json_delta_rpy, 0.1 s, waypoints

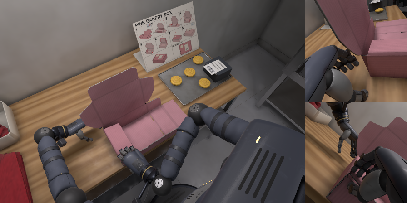R 397 131 887, 55 13 -82, 79 24 57, 21, tips 15 31 123, 22 68 125, 4 65 125, -13 62 122, -28 63 109. L 600 193 856, -32 -41 -86, -45 86 -24, 54, tips 15 -13 124, 21 -81 126, 4 -82 125, -13 -82 121, -27 -84 109. Base. Camera 132 154 1728, 45 -29 -84, -54 -84 0

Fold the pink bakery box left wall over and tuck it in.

{"right": {"position": {"x": 1.9, "y": -1.0, "z": -2.9}, "rotation": {"roll": -0.4, "pitch": 0.8, "yaw": -0.4}, "grip": 0.18, "thumb": {"thumb_x": 0.4, "thumb_y": 1.5, "thumb_z": -0.3}, "index": {"index_x": -0.3, "index_y": -4.3, "index_z": -0.8}, "middle": {"middle_x": 0.0, "middle_y": -0.5, "middle_z": -0.2}, "ring": {"ring_x": 0.0, "ring_y": -0.1, "ring_z": 0.0}, "little": {"little_x": 0.1, "little_y": -0.1, "little_z": 0.0}}, "left": {"position": {"x": -3.0, "y": -21.3, "z": -0.2}, "rotation": {"roll": -0.1, "pitch": 0.0, "yaw": 0.5}, "thumb": {"thumb_x": -0.2, "thumb_y": -0.4, "thumb_z": 0.0}, "middle": {"middle_x": 0.0, "middle_y": -0.2, "middle_z": 0.0}, "ring": {"ring_x": 0.0, "ring_y": 0.2, "ring_z": 0.0}, "little": {"little_x": 0.0, "little_y": 0.7, "little_z": 0.0}}, "base": {"forward": 0.2, "left": 0.0, "turn_left": 0.0}}
